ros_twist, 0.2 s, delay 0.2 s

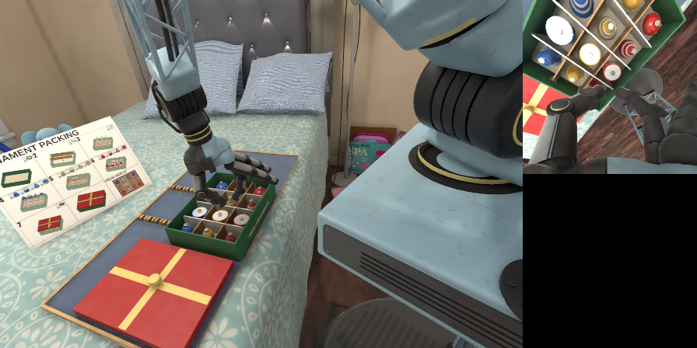R 506 159 149, -8 -15 -99, -48 -86 17, 16, tips 0 -20 176, 30 124 157, 0 18 178, -30 124 157. Base. Camera 9 462 570, 64 -55 -54, -70 -70 -12

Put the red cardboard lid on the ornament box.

twist: {linear: {x: -0.001, y: 0.086, z: -0.010}, angular: {x: -0.01, y: -0.08, z: 0.07}}
gripper: {position: 0.022}
thumb: {thumb_x: 0.000, thumb_y: -0.024, thumb_z: 0.000}
index: {index_x: 0.000, index_y: 0.000, index_z: 0.000}
middle: {middle_x: 0.000, middle_y: 0.022, middle_z: 0.000}
ring: {ring_x: 0.000, ring_y: 0.000, ring_z: 0.000}
cmd_vel: {linear: {x: 0.000, y: 0.000}, angular: {z: 0.00}}
